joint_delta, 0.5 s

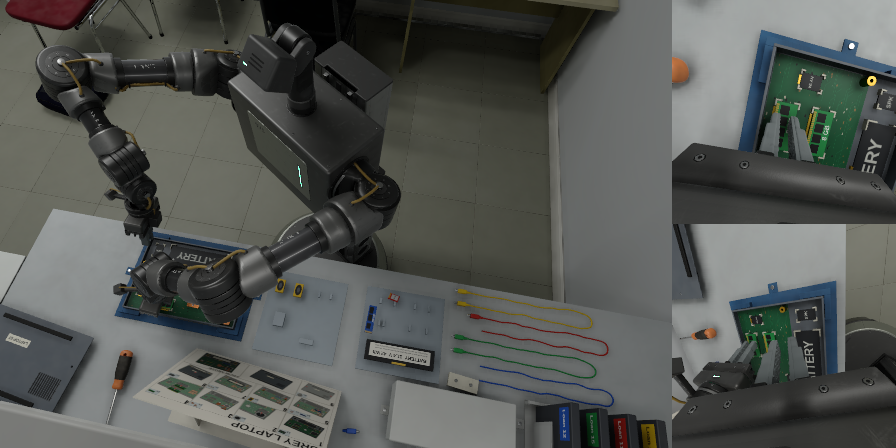R joints 113 26 -118 124 -63 -11 56, 501 -169 143, 31 6 -95, -73 -62 -28, 12. L joints 98 -5 -127 77 -38 6 -57, 591 -53 34, 19 -27 -94, -81 -59 0, 12. Torso joints 729. Base. Camera 454 540 1239, -30 -32 -90, -73 68 0

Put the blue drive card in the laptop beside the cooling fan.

R498501499494502502494500 L482494493481507499491500 B500500500
